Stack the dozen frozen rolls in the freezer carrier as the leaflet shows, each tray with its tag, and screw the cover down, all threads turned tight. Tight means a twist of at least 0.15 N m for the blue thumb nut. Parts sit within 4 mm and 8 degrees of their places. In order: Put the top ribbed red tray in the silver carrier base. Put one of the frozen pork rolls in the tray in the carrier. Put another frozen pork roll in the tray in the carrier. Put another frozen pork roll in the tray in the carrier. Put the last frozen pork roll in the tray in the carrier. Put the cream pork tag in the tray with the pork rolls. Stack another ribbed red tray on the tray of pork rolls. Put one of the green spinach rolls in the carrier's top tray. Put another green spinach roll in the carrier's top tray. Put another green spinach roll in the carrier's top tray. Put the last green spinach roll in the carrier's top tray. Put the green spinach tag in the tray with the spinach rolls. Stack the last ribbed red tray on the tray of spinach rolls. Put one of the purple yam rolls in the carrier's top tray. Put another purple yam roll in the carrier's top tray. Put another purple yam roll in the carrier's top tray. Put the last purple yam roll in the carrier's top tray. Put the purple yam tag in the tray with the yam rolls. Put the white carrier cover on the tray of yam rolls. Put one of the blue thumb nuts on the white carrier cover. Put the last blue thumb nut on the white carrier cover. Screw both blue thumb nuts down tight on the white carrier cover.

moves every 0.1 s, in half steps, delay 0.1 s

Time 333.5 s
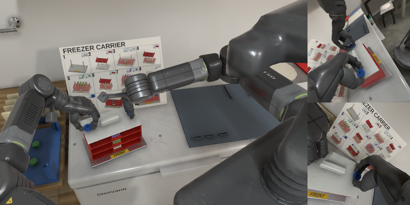C544 R479661407500600500465500594023t516525625i525563626m507564625r490541558l478540552e565606405 L443661389500600500414500449023t514474624i525436626m506436626r491459558l478459553e427613303

R502498499498400501500i499505500r500500503l501499502 L501498502500400500500t501503500i499494499m500495499r500501504l501502503e474480440
R502496499499408503500t499500500m500502500r500499504l501499505 L503496501502408499500t501500500i499496499m500496498
R502496499499412503500e536484507 L503498501502414499500t501498500i499499500m500498500l501502503
R502498499499416503500t500502500 L503498498500418500500i499501500m500501500r500500502l500500502
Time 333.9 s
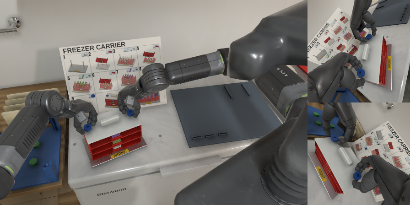C544 R479661407501600500414501552031t515523624i524569626m507569625r490540560l479539554e578604408 L443661389500600499465499406032t514477624i525430625m507431625r491460561l479461555e421610291

R500496500499418503500r500500502l500500502 L503496498500420500500r500500502l500500502
R502498499499420503500r500500502l500500502 L503496501501420502500m500501500
R502496499498420501500r500500502 L503498501501420502500r499500502l500500502
R502496499500418500500r500500502e472548490 L503498501500416500500
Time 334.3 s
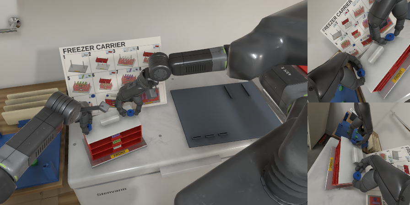C544 R479661407500600500400500499029t515525624i524569626m507568625r490540563l479539558e581604409 L443661389500600500519500402029t515475624i524431625m507431625r491460564l479461558e421609291

R502496499501414502500r500500502e450566483 L502498499500414500500r500500502
R502500499501404502500 L502498499500404500500
R503500498500396500500t500502500i500496500m500497500l500500501 L502498499498398501500i500502500m500502500
R502498496500426500500t500504500i500494500m500495500 L502498499498428501500i500505500m500505500
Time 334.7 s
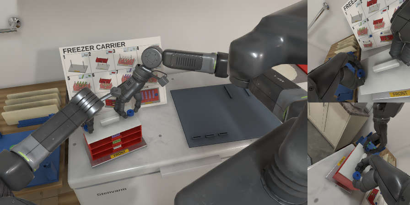C544 R479661407500600500418500443029t515525624i524569626m507568625r490540565l479539559e572614406 L443661389500600501571500429029t515476624i524431625m507431625r490460566l479461559e424610300

R501496497500470500500i500494500m500495500 Li500505500m500505500
R502496499502500499500t500499500i500493500m500494500 L502498496498498501500i500505500m500505500
R502496499502512499500i500493500m500500499 L503498498500512500500i500505500m500505500
R502498499502544499500t500506499i499496499m499497499l501500499 L502498499500546500500i500505500m500505500
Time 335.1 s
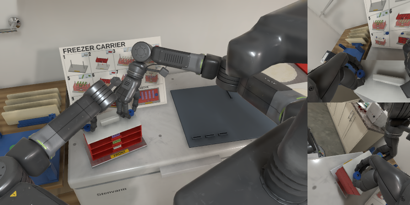C544 R479661407500600499439499421022t515526624i524563626m507564626r490540566l478539560e564614403 L443661389500600500589500454025t515476624i524436626m507436625r491460566l479461559e428612307

R502500503502582499500t501515497i498496498m499495498r500501498l501500497 L502500499499582498500t500494499i499503499m500502499
R504498502501600502500t501519495i498492496m499491497r500500497 L505500497500600500500t501487497i499505498m500504497r500499498l500499498e466490427
R503498501499598503500 L506498498500598500500t501481495i498507497m499506496r500500497l501500497
R502498499499592503500t501516495i498488496m500490496r500500497l501500497 L504498499500594500500t501484496i499509497l501499497
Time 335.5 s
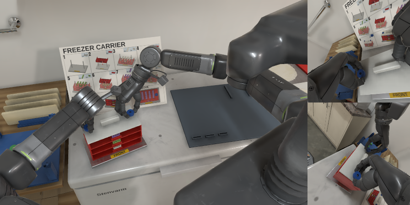C544 R479661407501600500411501455020t516528624i524563626m506563625r490540564l479539558e575614406 L443661389500600500560500420021t516474624i524437626m507438625r491460566l479461559e424611298

R503498501500590500500r500500497e528492506 L504498499502590499500t500486496m499508497r499500497l501499497e486482464
R503498501500590500500 L503498498502588499500r499500497
R503498501498588501500r500500497l500500498 L503496498502586499500l500500498
R503496501500586500500 L503496498502586499500r500500497l500500498
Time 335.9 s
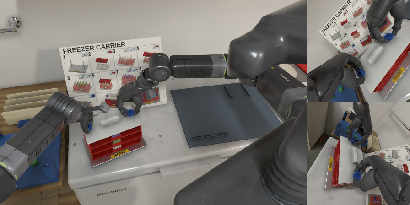C544 R479661407500600500401500515019t515528624i524562625m506563625r491540561l480539555e582612408 L443661389500600500503500400019t515472624i524437625m505438625r490460562l479460555e420608290

R503498501500586500500 L503498498502586499500
R503498501500590500500r499501498l500501498 L503498498500590500500r500499497l500499498
R504496499500592500500e438504486 L502496496499592498500
R504496499500600500500 L502498496499600498500
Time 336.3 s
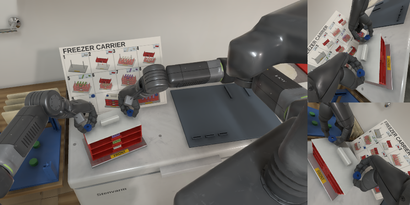C544 R479661407500600500426500568019t515528624i524562625m506562625r491540558l479539553e576614407 L443661389500600500447500415019t515472624i524437625m505438625r490460559l479460553e422610293

R504496499500606500500 L501498497500606500500i498510497r500499499l500499499
R503496498502582499500t501517495i498490497r500501499l500501499 L502496496500584500500
R503496498502542499500 L502496496500542500500
Lm501508497r500499499
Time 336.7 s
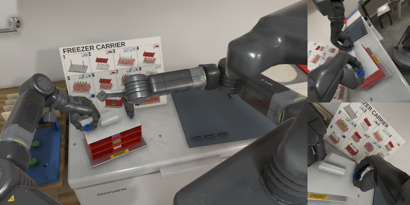C544 R479661407499600500483500599019t515528624i524561625m506562625r490541557l479540552e561616402 L444661389501600500406501466019t515472624i524437626m505438625r490459557l478458552e429613308

hold
Rr500502499l500501500
L503498498500500500500
hold
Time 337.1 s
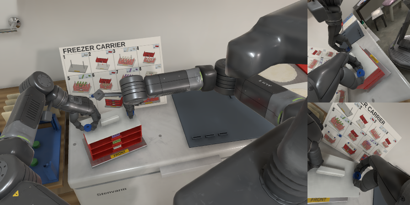C544 R479661407500600500488500599019t515528624i525561626m506562625r490542556l478541551e560616401 L444661389501600500405501470019t514472624i524437625m506438625r490458556l478458551e430613310

hold
hold
L503498498500500500500
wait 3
R503496498500502500500t502515496i498492497m500492497 L501496497499502503500t501488497i498508497m500506497r500499499
R502498499500498500500t501506499i499497499m500497499 L499496498499498503500t501495499i499503499m500503499
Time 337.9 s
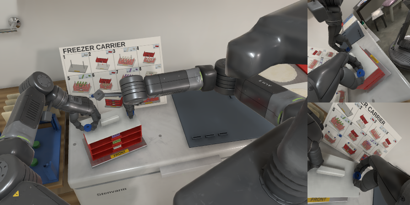C544 R479661407500600500488500599019t515528624i525561626m506562625r490543556l478542551e560616401 L444661389502600500404502471019t514472624i524438625m506438625r490458556l478458551e430613310

R502498499500460500500t500499500i500501500m500501500 L499498498499460503500t500501500i500499500m500499500r500501500
R502498499500416500500t500499500i500501500m500501500 L499498498499416503500r500501500
R502498496500396500500t500499500i500502500m500502500e585488530 L499498498500396500500t500502500i500499500m500498500e456496412
R501498497500398500500t499498500i500502500m500502500 L500498500500396500500t500503500i500499500m500499500
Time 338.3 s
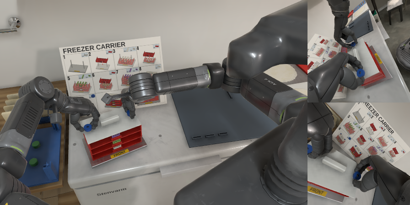C544 R479661407500600500455500589023t515526624i525563626m506564626r490543556l478542551e566615404 L443661389499600500420499440023t514473624i525435626m507436626r490458556l478458551e426613303

R502498499499404503500t499496500i500503500m500503500 L500498500502402499500i500498500m500498500
R502498499499410503500i500503500 L503496501502408499500t500501500
R502498499499414503500t500499500m500503500e537480509 L503496498502414499500t500499500
R502496499498414501500t500502500i499503500r500498504l501498503 L504496499500414500500e497494492
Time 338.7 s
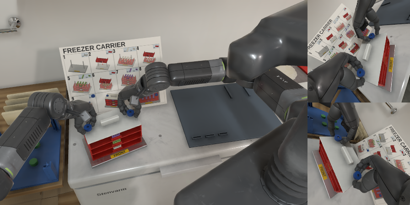C544 R479661407500600500410500544029t514523624i525567626m506567626r490543556l478542551e579614407 L443661389500600499473499404027t514476624i525433626m507434626r490458556l478458551e421610291

R501496502498414501500l500499503 L502496499501414502500i500498499m500498499r500501502l500501501
R502498499498412501500r500498507l500499504 L503500501500412500500i499498500m500498500r500501504l500500503
R500496500499410503500r500500504l500499502 L501496502500410500500m500498500r500501503l500501504
R502496499501410502500r500500503l501498504 L503498501500410500500t501500500r500501506
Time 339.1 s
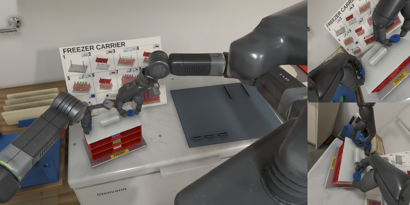C544 R479661407501600500401501486029t515525624i524569626m506569626r490541561l478541555e581612408 L443661389501600500531500405028t514475624i524432625m507432625r490459559l478459553e421609291

R502498499500404500500r500500502 L502496499501404502500t501500501e527504566
R503498498500394500500r500500502l501499504 L502498499498394501500l500500502
R501498497499410503500t500505500i500493500m500495500r500499503 L502498499498412501500t500496501i500506500m500505500r500500503l501501504
L503498498498454501500t501499500
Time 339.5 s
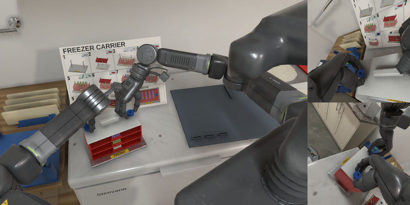C544 R479661407500600500431500427029t515525624i524569626m506568625r490541564l479539559e569615405 L443661389501600501583500445030t514476625i524431626m507431625r490460564l478459556e426611302

R502498499502490499500t500505500i500493500m500495500 L501498497498490501500i500507500m500505500l501501503
R503496498502506499500t500499500i500498500m500494500 L501498497498504501500i500507500m500506500
R503498498502530499500i500498499m500495500 L502498499500528500500i500507500m500505500
R502500499502568499500t501503499i499495499m500499499e565498522 L502498499500568500500i500502499m500506499e474490450
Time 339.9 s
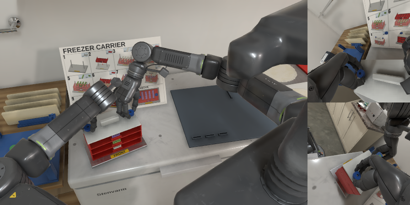C544 R479661407499600500438500422022t514526625i524564626m506563626r490540566l479539560e564614403 L443661389500600500588500452023t515476625i524439626m507438626r490460566l479461560e428612307

R503500501500596500500t501512497i499493498m500498498r500500499l500501499 L505498497500596500500t500491498i499504498m500502498l500500499
R504498499498598501500t502518496i499491498m500495497r500500497l500500497 L505498497500598500500t500483496i499506497m499503498r500499498l500500497
R504496499499592503500t503520495i498489497m500492497 L506498498500592500500t500479494i498510496m499506496r500500497
R502496499501590502500t504519495r500500497l501500497 L503498498500590500500t500482495i498512496m499508496e484484458
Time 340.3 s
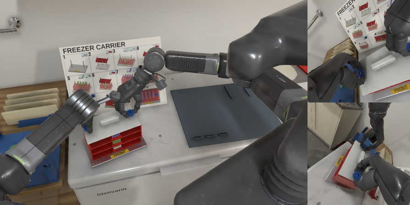C544 R479661407500600500405500470019t513528624i525563626m506562625r490540564l479539558e577613407 L443661389500600500546500411020t516474624i524439626m506438625r490460565l479461558e423610296

R502498499500588500500i498488496m500491496r500500497l501501497e519488504 L503496498502588499500m500509496r500500497l501499498
R502498499500588500500r500500497 L501496497502588499500m500509497r500500497l501499498
R502498499501586502500r500500497l500500498 L501496497501586497500l501499498
R503496498501586502500t504518495m499492497r500500497l500500498 L501496497502586499500r500500497l500500498
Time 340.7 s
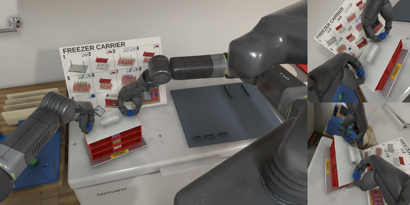C544 R479661408500600500404500529018t513529624i525562626m507562625r490540561l479540555e582611408 L443661389500600500488500401019t516473624i524439626m506438625r491460561l479460555e420608290

R503496498500588500500 L502496496502588499500
R502496499500590500500e443506487 L501496497500590500500r499500497l500500498
R501498497500596500500t504518494r499501498l500501498 L501496497500596500500
R501498497500604500500e416504475 L501496497500604500500
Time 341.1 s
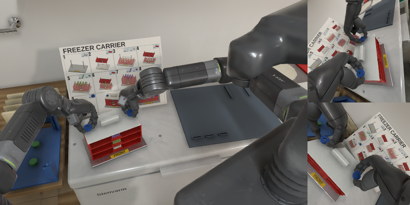C544 R480661408500600500438500579018t514529625i525562626m506561625r491540558l479540553e575612407 L444661389500600500434500425019t516473624i524439626m506438626r490460558l479460553e422611295

R501496497500598500500t503512497i498493498m500495498r500501499l500500499 L501496497499600498500t500489498i498508498m500506498r500499499l500500499
R501496497502564499500t501503500i500498500m500499500r501499501l500499501 L501496497499566498500t500498500i500502500m500502500r500500501l500500501
R499496498499516498500t500499500i500501500m500501500 L499496498500516500500t500501500i500499500m500499500l500500501
R499498498499454498500t500499500i500502500m500502500 L499498498500454500500t500501500i500499500m500498500
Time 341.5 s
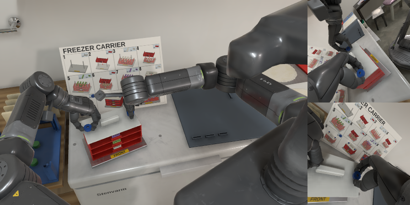C544 R480661407499600501488499599020t513527625i525562626m506562626r491540558l478540552e561614402 L444661389500600500404500470021t516474625i525438626m507437626r490460558l478460553e430612309

R501498497500410500500t501499500i500503500m500502500e572486529 L499498498498412501500t500502499i500498499m500498499
R501498497500394500500t501498500i500503500m500503500 L501498497500396500500t500503499i500498499m500498499
R503498498500398500500t501496500i500506500m500505500r500500502l501500502 L502498499500398500500i499497499m500497499e468482430
R502498499498406501500t501497499i499504499m500505499l501499502 L502498499502404499500t500501501
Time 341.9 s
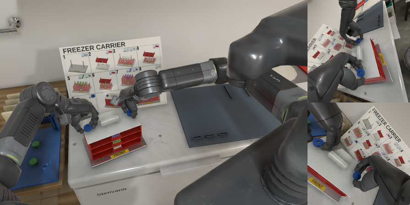C544 R479661407501600500437500577025t514525625i525566626m506565626r491539558l478540553e571612406 L443661389499600500435499424027t516476624i525435626m507434625r490460559l478460553e424613298

R502498499499412503500t501500499r499501505l500500505e548484511 L503496501502410499500t500499500
R502498499499414503500t500502500m500501500r499500503l500500504 L504498499502414499500e492490477
R502496499498414501500l500500502 L504496499502416499500t500499500i500498500m500499500r500500503l501501502
R503498501498416501500i500499500r500500502l500500502 L502498499500416500500r500500504l501501504
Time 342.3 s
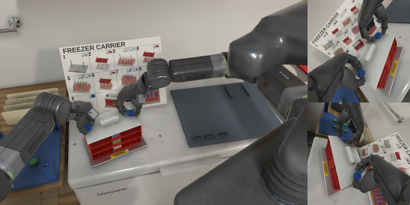C544 R479661407500600501404500528030t515524624i524569625m506569625r490540563l479539557e581609408 L443661389500600500490500401028t516476624i524433625m507432625r490460559l478460553e420609290

R500496500498416501500r500500502l500500502 L502496499500414500500i500499500
R502498499498414501500 L502498499500412500500t499499500r500500502l500500504
R502496499501410502500r500500502 L502498499500410500500r500500502l500500502
R502500499501402502500 L501498502498402501500r500500502l500500502e528506568
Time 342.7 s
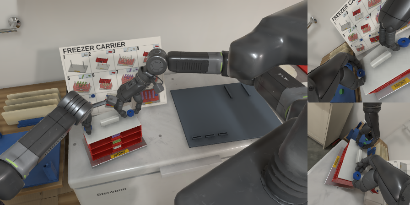C544 R479661407500600500405500470029t515525625i524568625m506569625r490540565l479539559e579611408 L443661389501600500547500411029t515475624i524431625m507431625r490460563l479461558e422610293

R502498499500392500500t500501500m500499500r500501501 L500498500498394501500i500501500r500499503
R502498496498414501500t500506500i500495500m500495500 L502496499498414501500t500496500i500505500m500505500
Lt501500500
R503498498502494499500t500501500i500495500m500495500 L501498497498492501500t501500500i500505500
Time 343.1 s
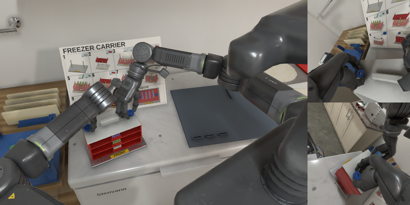C544 R479661407499600499439499421025t515526625i524566625m506566625r490540566l479539559e565614404 L443661389501600500589500454027t514475624i524434625m507433625r490460566l479461559e428612306

R501496497502506499500i499495500m500495500 L503498498498506501500i500505500m500505500
R501498497502534499500t500503499i499499500m500499500 L502498499500534500500i500505500m500505500
R500500500502572499500t501512497i499498499m500498498r500500499 L502498499500572500500i500501500m500505500e471490445
R503500501500596500500t502519495i499496498m500496497r500500497l501500497 L503498498500596500500t500495499i499503499m500501499
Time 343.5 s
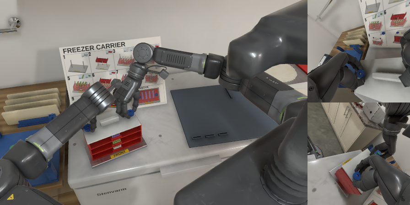C544 R479661407500600500429500430022t514526625i524563626m506563626r490540566l479539559e566614404 L443661390500600500582500443023t515476624i524438626m507439625r490459566l479461559e427612306

R503496501499596503500t503519495i499493498m500494497 L506498498500598500500t500488497i499505498m500502498r500500498l500500498
R502496499499590503500t503520494i499491497m500492497r500500497 L506498498502592499500t500482496i498510497m499505497r500500497e479490451
R501496497498588501500r500500497l501500498 L503498498502590499500t501484496m499507497l501500497e483480461
R501496497498588501500t503518495l500500498e512488504 L503498498502586499500t502484496i498511497m499508497r500500497
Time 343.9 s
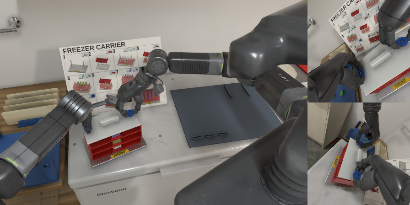C544 R479662407500600500401500487020t514529624i524563625m506563625r490540563l479539557e580612408 L443661389500600500530500405020t514472624i524437626m506438625r490459564l478461558e422609293

R501496497500588500500r500500497l500500498 L503498498502586499500r500500497l501499498
R502496499500586500500r500500497l500500498 L503498498500586500500l501499498
R502496499500586500500 L502498496500586500500i498511496r500500497l500500498
R502496499500588500500r500501497l500501498 L502498496500588500500l500500498
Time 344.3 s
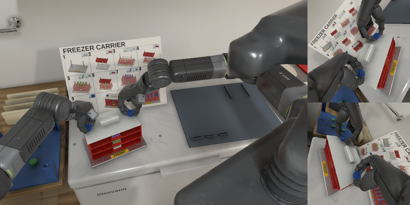C544 R480661407500600500410500544020t514529624i524563625m507563625r490540559l479539554e581610408 L443661389500600500472500404019t515472624i524438626m505439625r490460561l479460555e420608290

R502496499500594500500 L502498496500592500500
R500496500502598499500e425506481 L501498497500596500500r500499497l500499498
R500496500502606499500r499501499l500501499 L499498496500604500500
R502496499501596497500 L499498496500596500500
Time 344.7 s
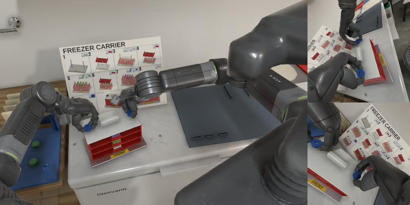C544 R480662407499600500453500589020t514528624i524563625m507563625r490541557l479540552e571612406 L444661389500600500421500439019t515472624i524437626m505439625r490459558l479459553e424612298

R502496499501560497500 L501496497500560500500i498512496r499499499l500499499
Rr500501499l500501499 L501496497500522500500
R502496499502504499500 Lt501490497i498510497m501505498r499499499l500499499
Rt505519494r500501499 Lt501489497r500499499
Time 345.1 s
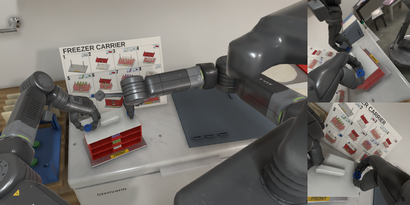C544 R480662407499600500487500599020t514528625i524563625m507563625r490542556l478542551e560614402 L444661389501600500404501470019t515472624i524437626m505439625r490458557l478458552e430612310

Lt501487497i498511497m500506498
Rt504517495i499493498m499494497 Lt501488497i499510497
R500496500499504498500t501507498i499497499m500497499 L501498497501502502500t501495499i499504499m500502499
Rt499500500i500501500m500501500 Lt500501500i500499500m501500500
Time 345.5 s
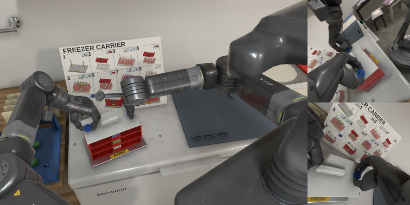C544 R480662407499600500487499599020t514528624i524563625m506563625r490543556l478542551e560614402 L444661389501600500404501470019t514472624i524438626m506439625r490458556l478458551e430612310

R500496500499470498500t500499500e521492510 L499498498498468501500m500499500
R500496500499424498500t500499500i500502500m500502500 L499498498498422501500t500502500i500498500m500498500
R503498501500398500500t501498500i500503500m500502500e583484531 L499498498500396500500t500502500i500498500m500498500
R504498499500396500500t500498500i500503500m500503500 L501498497501394502500t500503500i499498499m500498499
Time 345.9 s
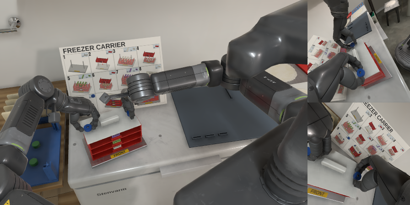C544 R479661407500600500458500591024t514525625i524565625m506565625r490543556l478542551e565613404 L443661389500600499418499443024t514474624i524435626m506436626r490457556l478458551e427613304

R504498499500402500500m500503500 L502498499503402501500t500501500i499498499m500499499
R503498501500408500500i500501500r500499502l500499501e554490512 L503496501503408501500e481472457
R503500501500412500500t501500500i500501500r500498506l501498505e540480509 L503496501502414499500t500499500
R503498501498416501500t501501500r500499505l500498504 L504496499502416499500i500499500m500498500r500501502l500501501e496490491
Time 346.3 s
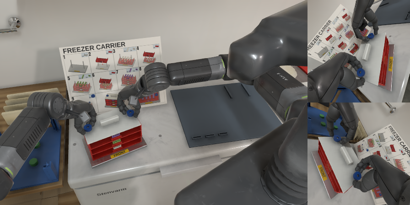C544 R479661407500600500411500546029t514524625i524567625m506568625r490542557l478541551e578610408 L443661389500600500470499404028t514476624i523432625m506434625r490458556l478458551e421610291

R503498501498416501500r500499503l501498504 L504498499502416499500
R503498501498416501500r500499505l500499504 L504496499500414500500t501500500m500498500r500502506l500501504
R502498499500416500500r500499505l501499504 L503498501500414500500l501503504
R502498499500414500500l500501503 L502498499500414500500l501502506
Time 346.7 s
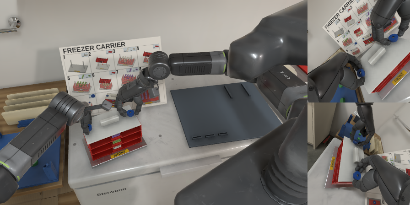C544 R479661407500600500400500491028t514525625i524568625m506568625r490540563l478539557e581609408 L443661389500600500527500404028t515475624i523432625m506432625r490459560l478459553e421609291

R502498499500410500500l501500502 L502498499500410500500r500500502
R502500499500398500500 L502498499498398501500r500500502e533506574
R501498497499400503500t500505499i500498500m500497500 L502498499498400501500t500497500i500503500m500503500r500500504l500500502
R502498496499434503500t500506499i500496500m500495500 L502498499498436501500t500501500i500505500m500504500
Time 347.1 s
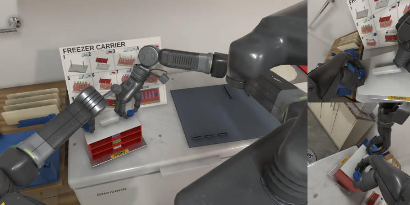C544 R479661407500600500426500433028t515525625i524568625m506568625r490540566l479539560e571613406 L443661389501600500580500439029t515475624i523432625m506432625r490460563l479461558e425611301

R502498496500478500500t500506500 L503498498498478501500t500501500m500504500
R502496496502502499500t500501500i500496500m500495500 L502498496498502501500i500505500m500504500
R501496497502516499500t500499500i499496500m500501500 L502496496500516500500i500505500m500504500
R502498499502552499500i499495500m500501500 L502498499500552500500i500501500m500504500
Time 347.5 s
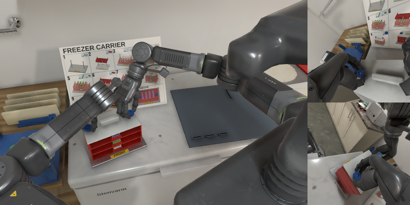C544 R479661407499600500438499421023t515526625i524564625m506564626r490540566l479539560e564614404 L443661389500600500588500453025t515476624i524436626m506436625r490460566l478461559e428611307

R503500501500588500500t500503499i499500500m500499499 L503498501500586500500t500498500i500501499m500500499e469488439
R504498499500600500500t501510498i499498499m500495499l500500499 L503498498500598500500t501492499i499503499m500502499r500500498l501500499
R503498501499594503500t502515496i499495498m500492497r500500497l500500497 L505496497500594500500t501486497i499507498m500504498r500500497l501500497
R501498502498588501500t502519495i499491497m499490496 L503500498500590500500t501484496i499509497m500507497e482488455
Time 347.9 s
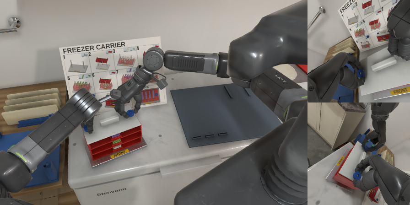C544 R479661407501600500406501465021t514528624i523563625m506564626r490540566l479539559e576613407 L443661389500600500551500414022t516474624i524437625m506438625r490460565l479461559e423609297

R501498502498586501500r500500497l501500497e523488506 L502500499502588499500i499510497m500508497r500500497
R503498501500588500500t501517495r500500497l501501497 L503498498501588497500t500485496i499511497m500509497r500500497l501499497
R503498501500588500500 L503498498501586497500
R503496501500586500500r500500497l500500498 L503498498502586499500r500500497
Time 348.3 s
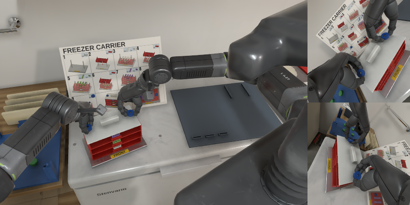C544 R479662407500600500403500524019t515529624i524562625m506563625r490540562l479539555e582610408 L443661389500600499494499400020t515473624i524438625m507438625r490460562l479461555e420608290

R503496501500586500500r500500497l500500498 L503498498502586499500t501485496i498510497r500500497l500500498
R503496501500590500500 L503498498500590500500
R503498501500596500500 L502498496499594498500r500499497l500500498
R503498501500602500500r500501498l500501498e422506477 L502498496499602498500
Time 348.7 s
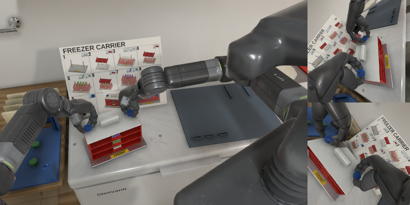C544 R479662407500600499433500574019t515529624i524562625m506563625r490540559l479540553e576611407 L443661390499600500439500421020t515473624i524438626m507438625r490460559l479460553e422611294

R503496501502606499500t501514496i498493498m500492497r500501499 L502498496500606500500t501487497i498509497m499507497
R503496501502580499500t500506499i499497499m500497499l500500499 L502498496500580500500t500495499i499504499m500503499r500500501
Rt500501500i500501500m500501500r500499501l500499501 L501498497500540500500t500501500i500499500m501500500r500501501l500500501
R503498498500476500500t500499500i501502500m500502500 L501498497498478501500t500501500m500499500
